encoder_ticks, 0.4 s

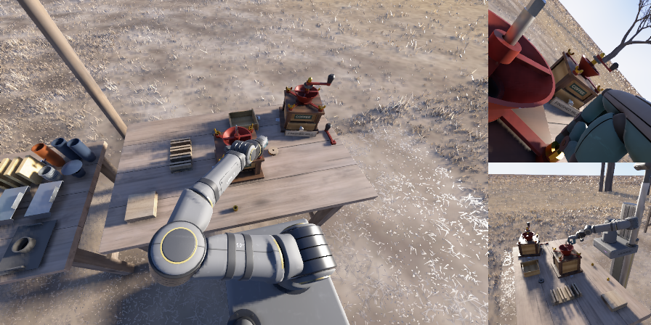R joints -90 70 -87 132 66 23 13, 465 -16 945, 18 -18 -97, 69 -68 26, 0, tips 18 37 68, 15 38 104, 5 37 62. Torso joints 562. Base. Head -11 54. Camera 12 146 1525, 57 -12 -81, -20 -98 0
1021,2844,1055,3548,2796,2312,2197,0,18,37,68,15,38,104,5,37,62,562,0,0,2048,1918,2666

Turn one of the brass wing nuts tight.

942,2857,1031,3617,2801,2324,2204,0,18,37,68,14,44,105,6,37,63,562,0,0,2048,1918,2664
